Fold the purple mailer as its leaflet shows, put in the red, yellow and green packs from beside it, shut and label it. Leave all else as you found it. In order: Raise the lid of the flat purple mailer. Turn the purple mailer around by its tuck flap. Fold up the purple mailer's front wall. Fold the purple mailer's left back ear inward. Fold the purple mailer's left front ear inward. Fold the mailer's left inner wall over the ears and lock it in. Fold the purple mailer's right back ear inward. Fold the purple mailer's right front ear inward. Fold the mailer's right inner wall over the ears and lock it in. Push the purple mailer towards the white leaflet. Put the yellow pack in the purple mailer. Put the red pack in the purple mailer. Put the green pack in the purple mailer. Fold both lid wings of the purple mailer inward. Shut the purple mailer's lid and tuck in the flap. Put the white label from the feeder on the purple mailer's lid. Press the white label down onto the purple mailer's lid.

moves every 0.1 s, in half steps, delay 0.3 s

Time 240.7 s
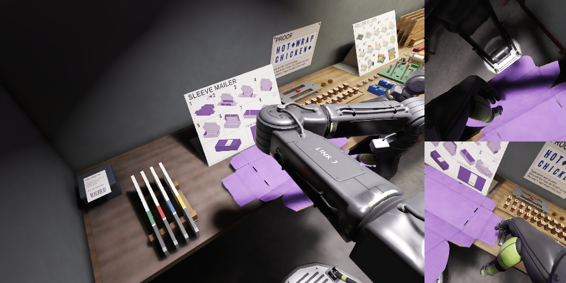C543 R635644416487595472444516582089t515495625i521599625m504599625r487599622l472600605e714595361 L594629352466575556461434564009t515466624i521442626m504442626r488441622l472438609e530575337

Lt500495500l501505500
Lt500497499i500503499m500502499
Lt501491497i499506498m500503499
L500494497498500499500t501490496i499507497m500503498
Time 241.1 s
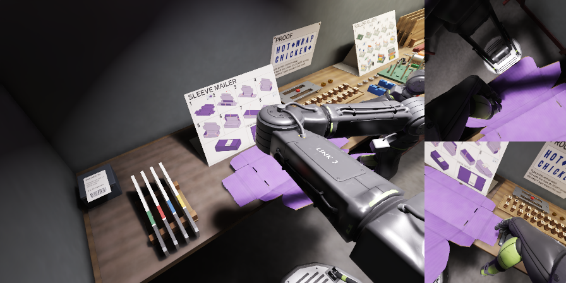C543 R635644416487595472444516582089t515495625i521599625m504599625r487599622l472600605e714595361 L594629352466575556461434564000t515460625i521448626m504449626r487448622l472446609e530575337

L501478496490500493500t500496499i500503499m500501500
L501458496479500487500
L501446496475500484500e485470497
Re499500502 L500440493476500485500t500497499e487442498
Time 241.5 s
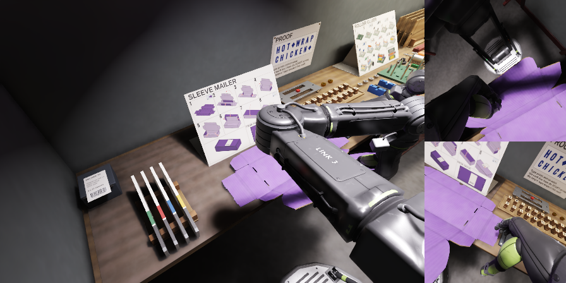C543 R635644416487595472444516582089t515495625i521599625m504599625r487599622l472600605e714595361 L595628352468578554460437566000t515458624i521449626m504451625r488449622l473447609e529575337

L499428487479498487500m500500499e486424495
L495416484483494490500e487416491
L486404485494480495500e481396479
L482398491502468501500t501496499e485400474
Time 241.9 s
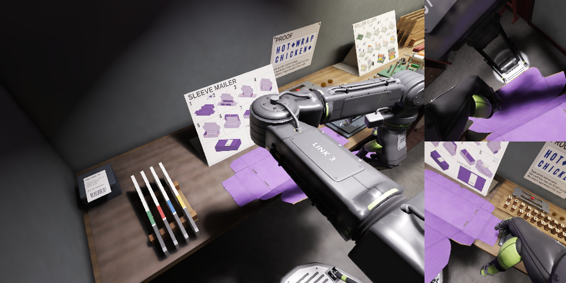C543 R635644416487595472444516582089t515495625i521599625m504599625r487599622l472600605e714595361 L595615350476589539454454576000t515459624i521449626m504451625r488449622l473447609e526564336

L496408505503458502500e503424482
L516422522502450501500e525440493
L527432535502448501500e536434492
L528438540502448501500e538446496
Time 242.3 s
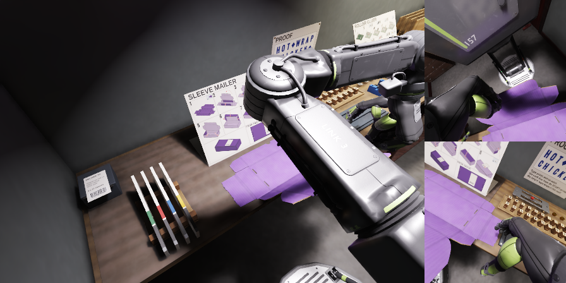C543 R635644416487595472444516582089t515495625i521599625m504599625r487599622l472600605e714595361 L593595349470590532438457565000t515458624i521449626m504450625r488449622l473447609e523545331

L524442545500448500500e539464501
L516446552500448500500
L508450560500448500500
L505454568503448500500
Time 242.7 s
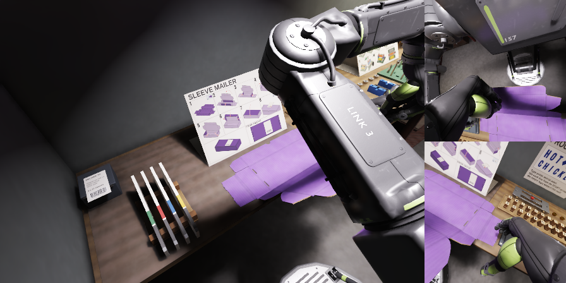C543 R636644417487595472444516582089t515495625i521599625m504599625r487599622l472600605e714595361 L598581357460590517418456536000t515458624i521448626m504450625r488449622l473447609e531533330

L498460573503448500500
L493464577502448501500e549486504
L484472575502448501500e548490506
L477480572503448500500e543500509
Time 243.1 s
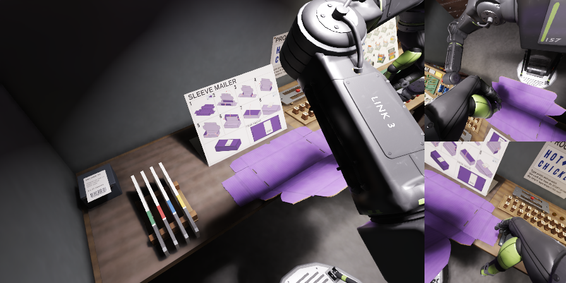C543 R635644416487595472444516582089t515495625i521599625m504599625r487599622l472600605e714595361 L600572372457590501410457501000t515458624i521448626m504450625r488449622l473447609e539529331

L467488568503448500500e534508510
L460496565502450501500e538512513
L454504563500450500500e537518514
L451512560500448500500
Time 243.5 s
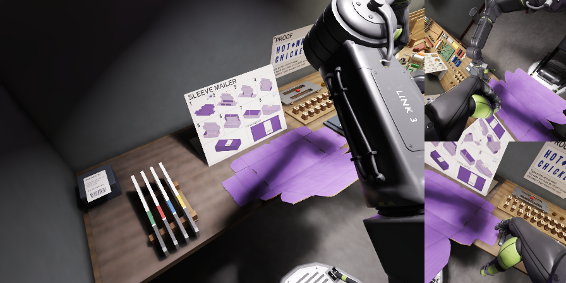C543 R635644416487595472444516582089t515495625i521599625m504599625r487599622l472600605e714595361 L595568388460590484417456466000t515458624i521448626m504450625r488449622l473447609e547529333

L444522553502448501500
L438532544502448501500t500497499
L432540539503448500500
L428546537503448500500
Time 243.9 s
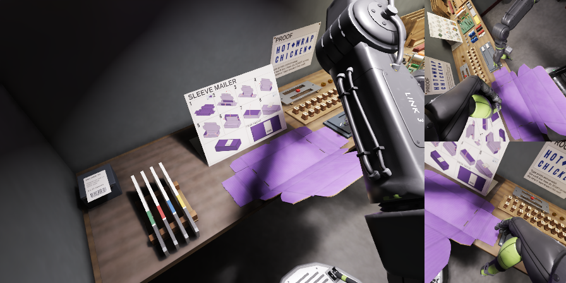C543 R635644416487595472444516582089t515495625i521599625m504599625r487599622l472600605e714595361 L585570401469590469436456437000t515458624i521448626m504450625r488449622l473447609e553533336

L424552529502448501500
L424556519502450501500e458536509
L422562507500450500500e440538501
L420568501500448500500e432540497
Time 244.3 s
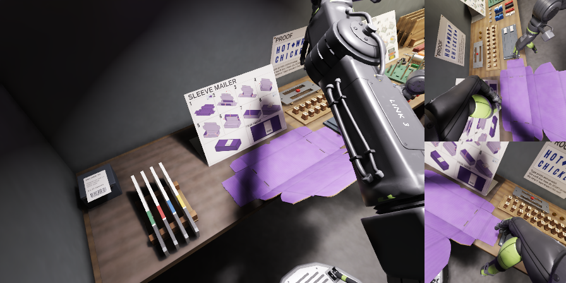C543 R635644416487595472444516582089t515495625i521599625m504599625r487599622l472600605e714595361 L572579409481590461461456419000t515458624i521449626m504450625r488449622l473447609e551538338

L417570498500448500500e438540494
L417568498500448500500e448538489
L417564498497450500500e466544495
L420558498496454499500
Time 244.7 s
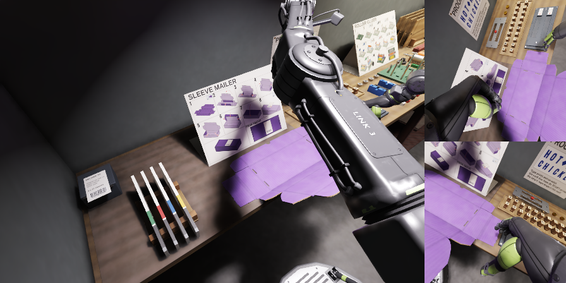C543 R635644416487595472444516582089t515495625i521599625m504599625r487599622l472600605e714595361 L554595412500590456499456410000t515458624i521449626m504450625r488449622l473447609e534548337

L426552500494460498500
L433542500496466499500
L462522497497480500500
L488504496
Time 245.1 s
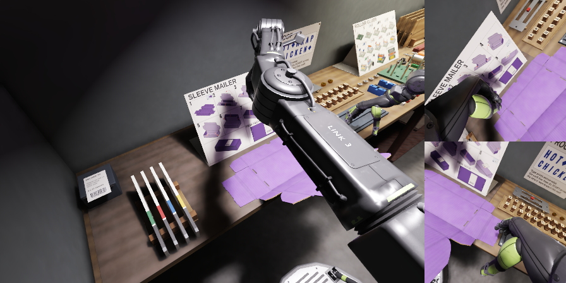C543 R635644416487595472444516582089t515495625i521599625m504599625r487599622l472600605e714595361 L537609412516588456529453417000t515458624i521449626m504450625r488449622l473447609e529557337

L501498496
hold
L499498494500500500500
hold
